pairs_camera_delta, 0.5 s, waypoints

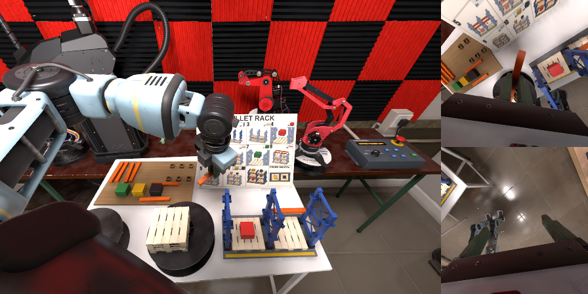R 472 258 139, 1 77 64, 89 29 -35, 110. L -19 71 512, -6 64 77, 68 59 -44, 12. Base. Head 27 40. Camera 600, 0 -77 -64

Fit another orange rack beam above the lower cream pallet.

R: position x=+0 y=+0 z=+0 | L: position x=+160 y=+56 z=-99 rotation rx=+3.3 ry=+18.8 rz=+21.6 grip=-4
